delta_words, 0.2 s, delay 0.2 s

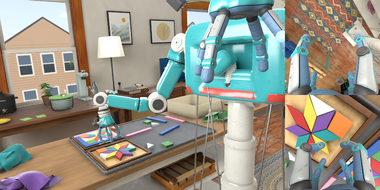R -196 416 1073, 15 99 -8, -32 13 94, 53, tips 0 -33 123, 33 0 123, 0 33 123, -33 0 123. L 140 31 324, 0 100 -1, -59 1 81, 126, tips 0 73 123, 73 0 123, 0 -73 123, -73 0 123. Base. Camera 479, -1 18 98, 100 7 0

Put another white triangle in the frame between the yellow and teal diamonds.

R right 66 up 1 away 91 tipaway 2 cw 26 tipleft 2t500500500i499500500m500500500r500500500 L right 0 tipaway 0
